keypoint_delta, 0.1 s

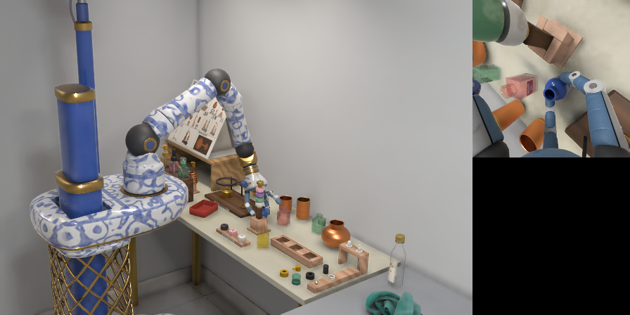R 116 952 2170, 30 86 -41, -50 50 70, 94, tips 0 -111 126, 25 11 149, -25 11 149. Base. Camera 996, 0 32 95, 100 -1 0

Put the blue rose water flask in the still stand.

R500488500493508511508493490t500500500i488497497m513497497 B500500500
